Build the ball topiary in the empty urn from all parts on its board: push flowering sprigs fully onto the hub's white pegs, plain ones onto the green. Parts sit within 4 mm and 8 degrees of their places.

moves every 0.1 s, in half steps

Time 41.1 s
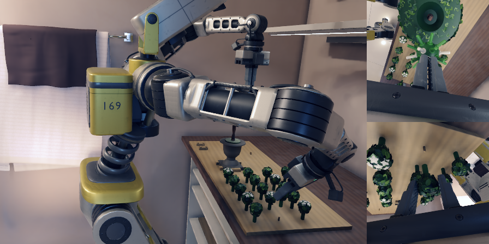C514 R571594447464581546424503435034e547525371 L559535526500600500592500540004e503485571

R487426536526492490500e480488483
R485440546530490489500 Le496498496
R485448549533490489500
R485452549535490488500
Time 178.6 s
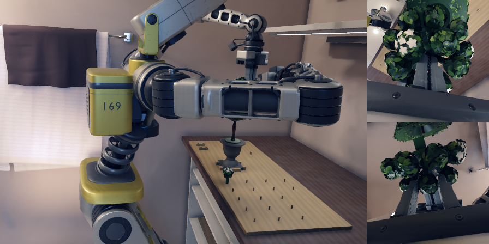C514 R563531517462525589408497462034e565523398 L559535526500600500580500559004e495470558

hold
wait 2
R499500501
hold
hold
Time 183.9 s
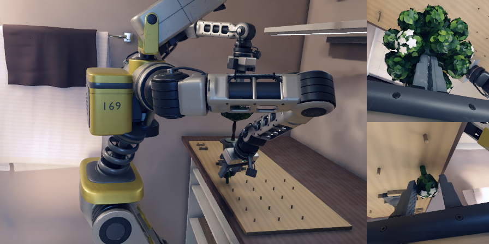C514 R542607500474582551411500454037e569521414 L552541538498600499543500410004e494486580

L500506500
L500512500
L500514500
L500510500
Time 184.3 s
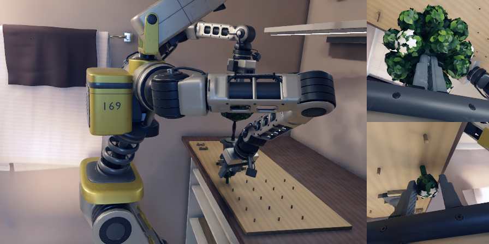C514 R542607500474582551411500454037e569521414 L552544538498600499543500410004e494487580

L500506500
hold
hold
hold
R500500500500500500497 L500500500500500500510
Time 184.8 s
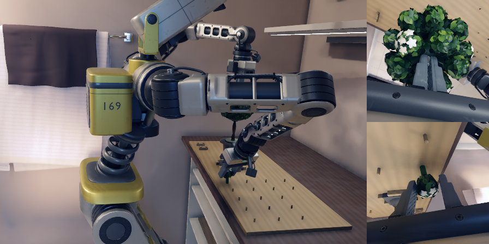C514 R542607500474582551411500454037e569521414 L552544538498600499543500410004e494487580

R500500500500500500496 L500500500500500500509
R499500499500500500497
hold
R500500500
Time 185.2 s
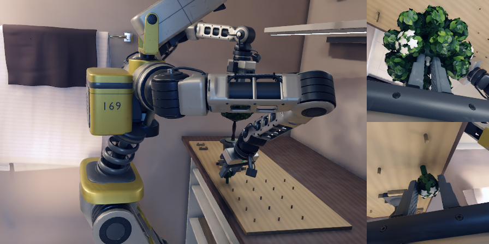C514 R542607501474582551411500454033e569521414 L552544538498600499543500410013e494487580

R505500503
R507496505 L500488500
R507488505 L500468500
R505466503 L499444501499498501500
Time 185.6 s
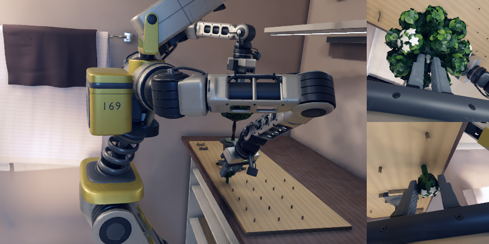C514 R542606501473582551411500454034e569521414 L552541538498600499543500410013e494486580

R501438501 L494424503497494503500
R501416504500498500500 L487430506494484505500
R502406509500496500500 L480458510491474508500
R503402516500494500500 L475480514490468509500e477494510
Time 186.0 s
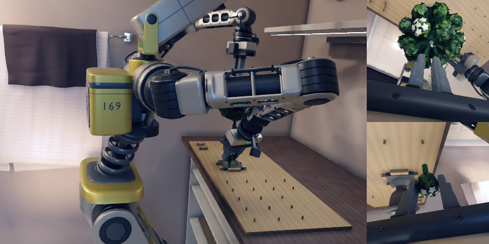C514 R543589502473582551412500453033e567514409 L549528539495600494553498415013e491483579

R505400520500492500500 L472486514489466512500
R504400523500490503500 L474486513489466512500
R504402523500490503500 L474486513488466511500
R506402524500490500500 L475486514488466511500
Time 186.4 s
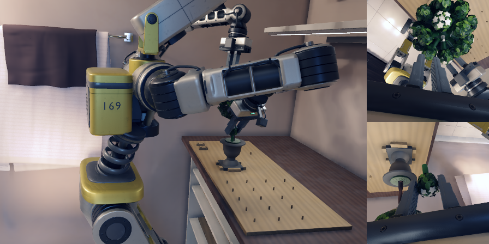C514 R544567506469582548415499447033e565507410 L543524542489598483573497432013e485483582

R504400523500490500500 L475486514488466511500
R506400522501490501500 L474486513488466511500
R506402522501490501500 L474486513488468511500
R506402524500490500500 L478486512488470511500
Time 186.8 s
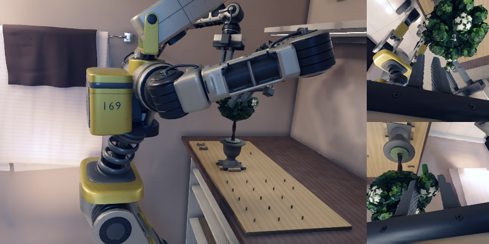C514 R546545511465582546419499441033e564500414 L538521545487595471588498453013e479485587

R506402524500490500500 L481488512490472509500
R508410533500492500500 L485492508494480505500
R511426552500494500500
R513454572500494500500
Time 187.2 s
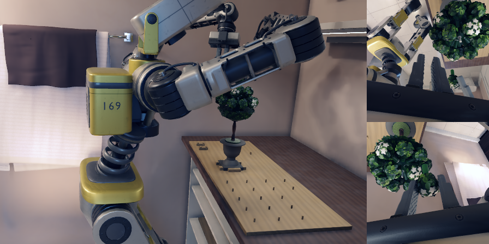C514 R547526519463582544423499436033e561493425 L534519547488593465594500467013e475486589

R514490581
R516512580
R513518572
R510514550
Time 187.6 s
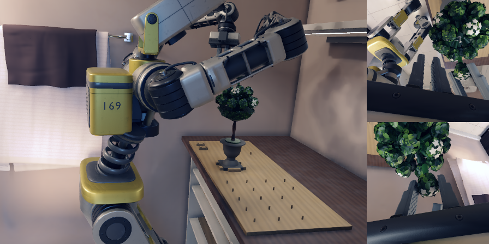C514 R550526536461582543425499434033e559494443 L535520547488593465594500467013e475486589

R504508523
hold
R501500499
hold
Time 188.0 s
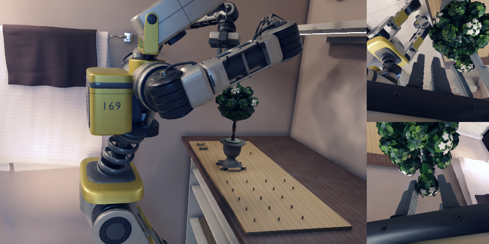C514 R551527539462582543424499434033e559495446 L535520547488593465594500467013e475486589

R501504501501500501496
R500512500500500503509
R501518499
R503520500
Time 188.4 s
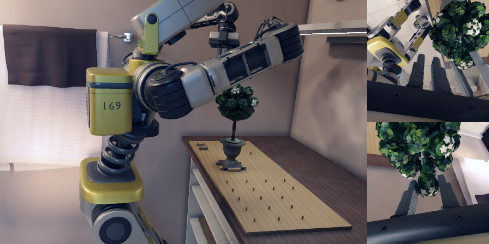C514 R551529539461581543424498435033e560497446 L535520547488593465594500467013e475486589

R501518501500500503500
R500516500
R500512500500500500500
R500510500
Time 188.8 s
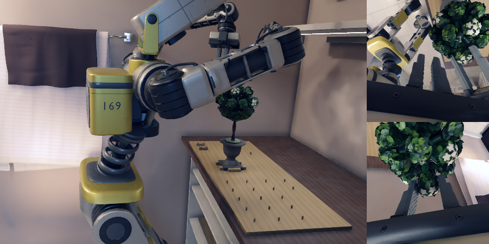C514 R551532539460581543424497434034e561498445 L535520547488593465594500467013e475486589

R500510500
R500510500
R500506500
hold
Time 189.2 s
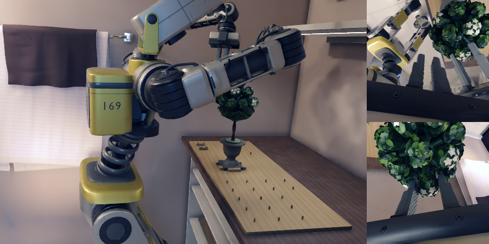C514 R551534539460581543425497434034e561499445 L535520547488593465594500467013e475486589

hold
R500508500
R500516500
R500518500
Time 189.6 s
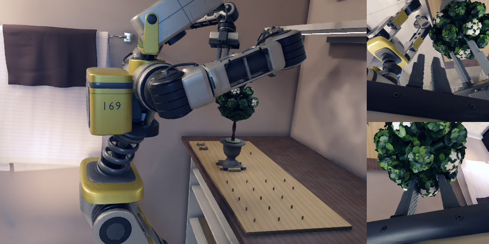C514 R551536539460581543424498434034e561500445 L535520547488593465594500467013e475486589

R500514500
hold
hold
hold
R500500500500500500510 L500500500499500501526
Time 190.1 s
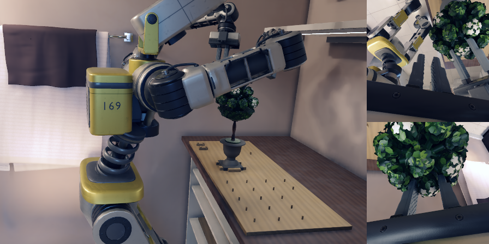C514 R551538539460581543425498434034e562500445 L535520547488593465594500467013e475486589

R500500500500500500503
hold
hold
R503484495 L498502518
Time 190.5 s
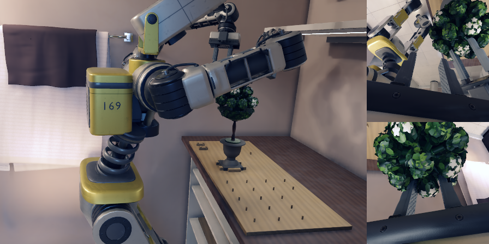C514 R551537539460581543425497434037e562500445 L535520547487593464594500466039e475486589

R511454485 L492508551e481510512
R515436465 L486512574
R512438438 L484510578
R507450415 L488508559
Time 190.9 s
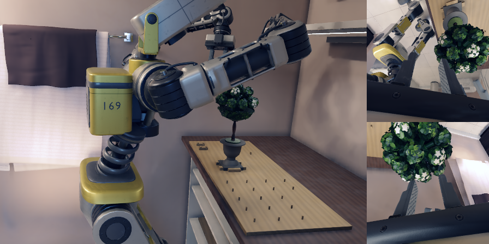C514 R554525529460581543424498435037e561496438 L532522563488592464594500467039e470490592

R505462401e501480408 L494504527
R502472404
R502478415
R502484442
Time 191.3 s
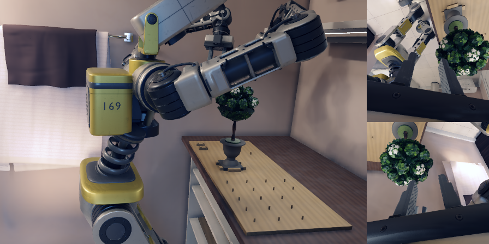C514 R555519509461581543424498435037e561493419 L531522564487593464594500467039e470491593

R500492476
R499500496
hold
hold
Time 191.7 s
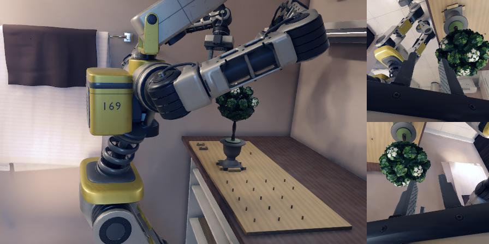C514 R554518508460581543424498434037e561493416 L531522564487593464594500467039e470491593

hold
hold
hold
hold
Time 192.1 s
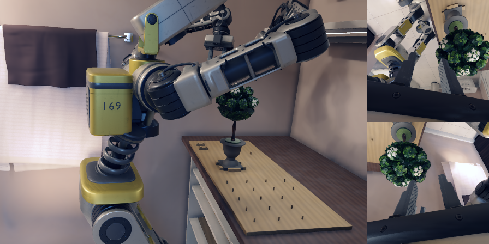C514 R554518508460581543425498434037e561493417 L531522564487593464594500467039e470491593

hold
hold
hold
hold
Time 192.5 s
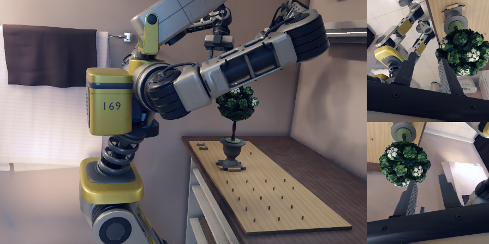C514 R554518508460581543425498434037e561493417 L531522564487593464594500467039e470491593

done
